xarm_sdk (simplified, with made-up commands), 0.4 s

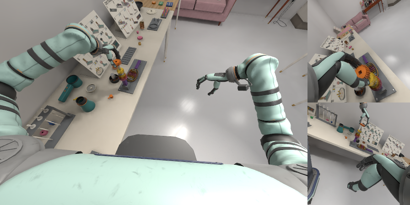R 402 -224 202, -22 16 -96, 57 82 1, 48, tips 13 9 104, 18 69 105, 3 70 105. L 528 233 246, -2 -20 -98, -99 11 0, 42, tips 13 -11 105, 18 -65 105, 4 -66 105. Base. Camera 96 5 629, 46 3 -89, 7 -100 0
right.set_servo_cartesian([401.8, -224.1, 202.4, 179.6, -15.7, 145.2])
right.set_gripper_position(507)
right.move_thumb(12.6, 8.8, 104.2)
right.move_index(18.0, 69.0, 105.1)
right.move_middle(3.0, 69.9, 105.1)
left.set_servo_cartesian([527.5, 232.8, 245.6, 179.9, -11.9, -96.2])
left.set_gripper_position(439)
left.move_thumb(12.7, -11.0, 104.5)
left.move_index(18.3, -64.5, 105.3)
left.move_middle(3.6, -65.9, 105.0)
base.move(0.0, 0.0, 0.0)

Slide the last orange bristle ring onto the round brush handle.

right.set_servo_cartesian([401.9, -224.1, 202.3, 179.6, -15.7, 145.2])
right.set_gripper_position(509)
right.move_thumb(12.7, 8.9, 104.2)
right.move_index(18.0, 69.2, 105.1)
left.set_servo_cartesian([529.9, 232.1, 228.9, 180.4, -11.0, -96.3])
left.set_gripper_position(286)
left.move_thumb(13.9, -31.3, 100.5)
left.move_index(17.6, -51.6, 103.0)
left.move_middle(3.8, -56.8, 103.4)
base.move(-0.1, 0.1, 0.0)
